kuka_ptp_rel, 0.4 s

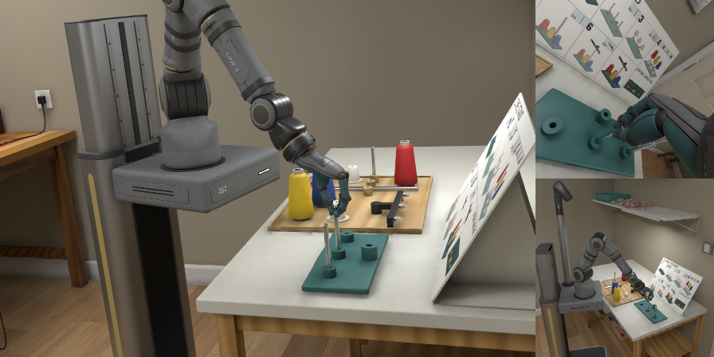R joints 43 23 26 127 -21 -7 3, 483 -92 867, 7 0 -100, 100 -5 7, 0, tips 13 32 104, 20 43 105, 5 45 106. Torso joints 538. Base. Camera 1057 -1073 1246, -57 78 -26, 82 57 -9

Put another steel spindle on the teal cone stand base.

PTP_REL {A1 -0.10, A2 0.06, A3 -0.14, A4 0.06, A5 0.04, A6 -0.14, A7 -0.06}
SET_thumb({thumb_x -0.9, thumb_y -1.8, thumb_z 0.7})
SET_middle({middle_x -0.2, middle_y 0.8, middle_z 0.9})
